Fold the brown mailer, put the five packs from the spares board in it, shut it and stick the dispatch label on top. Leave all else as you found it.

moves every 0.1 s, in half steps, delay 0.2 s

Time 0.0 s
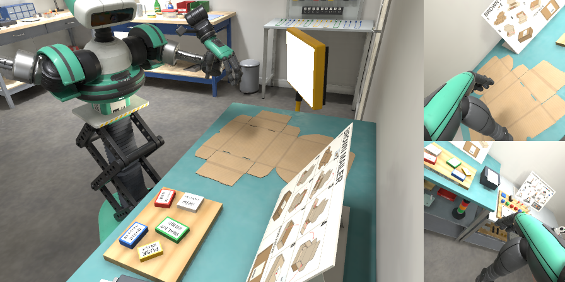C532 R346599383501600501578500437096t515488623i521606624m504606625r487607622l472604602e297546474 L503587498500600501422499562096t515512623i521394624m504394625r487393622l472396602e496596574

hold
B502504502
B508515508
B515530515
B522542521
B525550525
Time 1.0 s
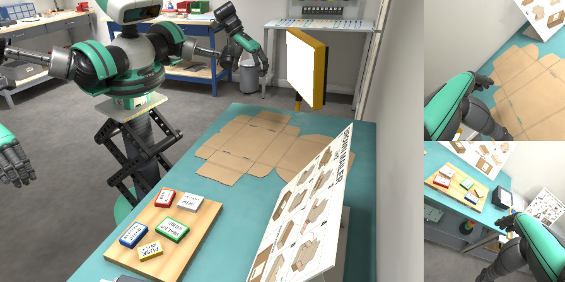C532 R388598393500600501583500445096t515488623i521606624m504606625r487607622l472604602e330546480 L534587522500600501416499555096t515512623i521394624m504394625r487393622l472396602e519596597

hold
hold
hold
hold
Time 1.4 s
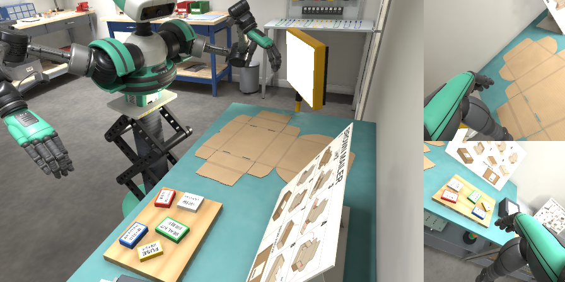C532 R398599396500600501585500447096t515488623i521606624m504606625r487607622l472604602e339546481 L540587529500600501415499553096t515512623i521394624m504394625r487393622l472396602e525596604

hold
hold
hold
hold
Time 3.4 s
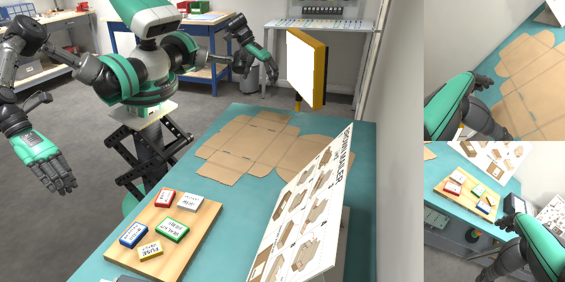C532 R397611396500600501585500447096t515488623i521606624m504606625r487607622l472604602e355541484 L540599529500600501415499553096t515512623i521394624m504394625r487393622l472396602e530606605

Li495500500m501555473r501551487l503537506
Li495500500m502550457r502562457l507561486
Lm502527461r502541448l506553460
Lr502514463l504526456
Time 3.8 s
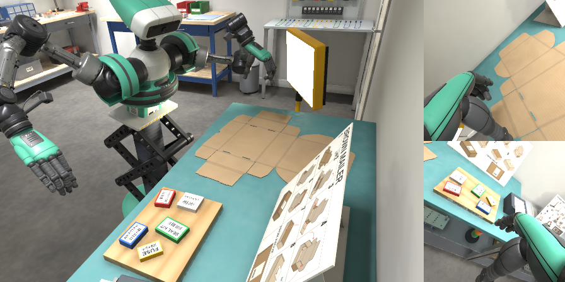C532 R397611396500600501585500447096t515488623i521606624m504606625r487607622l472604602e355541484 L540599529500600501415499553075t515512623i516395624m505449599r488446606l475436607e530606605

Lm500503492r501501487l500503474
Lm500500495l500500492
Lm500500496r500500496l501500495
Rm500499500
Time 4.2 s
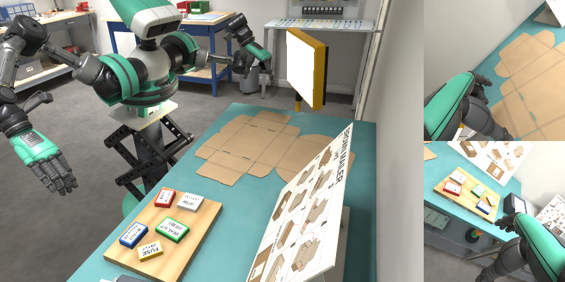C532 R397611396500600501585500447096t515488623i521606624m504606625r487607622l472604602e355541484 L540599529500600501415499553071t515512623i515395624m506457576r490460570l479461563e530606605

Ri498500500m500488501r500494501l500499500 Lr500500498l500500498
Ri496500500m500457488r500467498l502482507 Lr500500499l500499499
Ri495500500m501442464r502439474l505451500
Rm502457455r502446453l507438474
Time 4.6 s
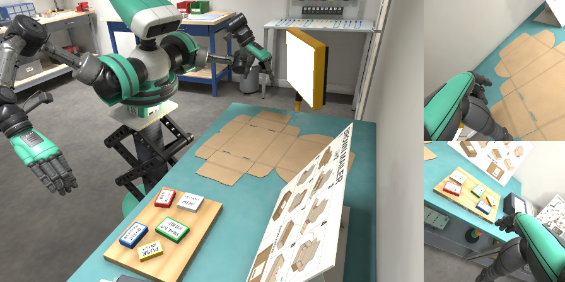C532 R397611396500600501585500447087t515488623i518605624m504575620r487583622l473593607e355541484 L540599529500600501415499553071t515512623i515395624m506457574r490460566l479461560e530606605

Ri498500500m502481466r504471452l505457454
Rm501496486r502495473l503486462
Rm501498493r500499489l501500481
Rm500500495r500500495l501501493
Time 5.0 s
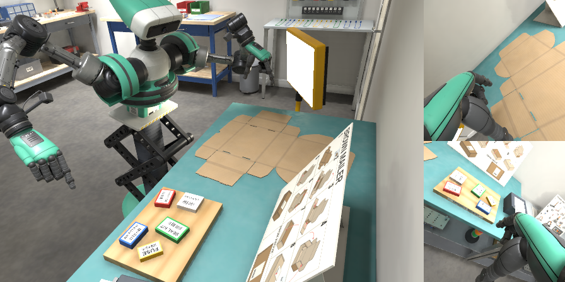C532 R397611396500600501585500447072t515488623i516605624m506544579r490540571l478538567e355541484 L540599529500600501415499553071t515512623i515395624m506457574r490460566l479461559e530606605

hold
R503502499498500499500
R512504498495496496500
R524510495492490494500
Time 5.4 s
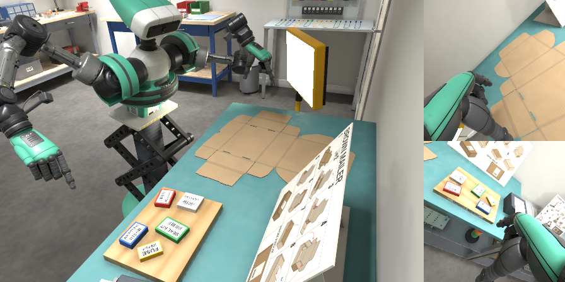C532 R398611396500600500585500447072t515488623i515606624m506544574r490540566l479539560e355541484 L540599529500600501415499553071t515512623i515395624m506457574r490460566l479461559e530606605

R538514492486484492500e492516488
R552516489481480490500e490522483
R568516488476476485500e485530479
R582516487468472482500e480538474
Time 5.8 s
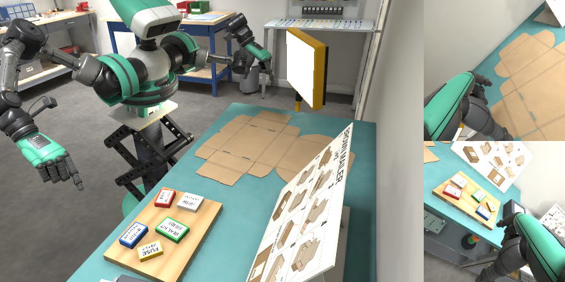C532 R406614394507599490590489458072t515488623i515606624m506544574r490540566l479539560e353544482 L540599529500600501415499553071t515512623i515395624m506457574r490460566l479461559e530606605

R595514490462470482500e482544471
R608506491456470481500e481550468
R619496496452470480500e485558463
R629486502448472478500e488564460
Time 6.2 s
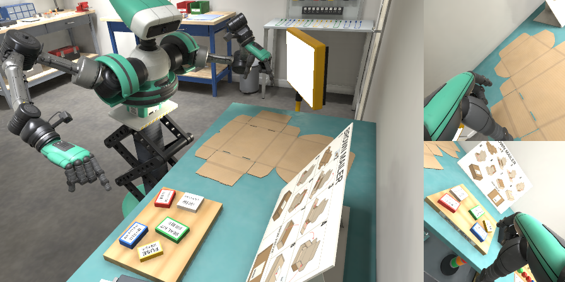C532 R424616391521593471594472479072t515488623i515606624m506544574r490540566l479539560e350552476 L540599529500600501415499553071t515512623i515395624m506457574r490460566l479461559e530606605

R635476509444474478500e495568456
R640460518439478479500e500570454
R638446528437482480500e505572452
R634432542436488482500
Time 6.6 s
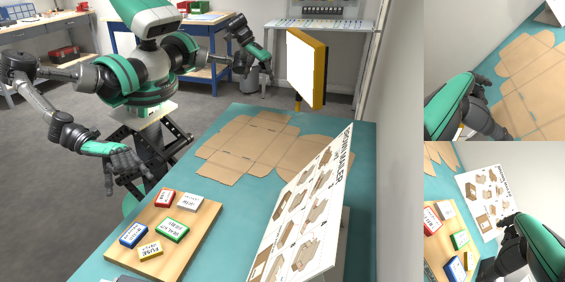C532 R454610392542570442589457512072t515488623i515606624m506544574r490540566l479539560e349564468 L540599529500600501415499553071t515512623i515395624m506457574r490460566l479461559e530606605

R628420552436492486500
R619412557440498488500e538572446
R602416536457510488500e553578442
R578444494488524493500e571578439
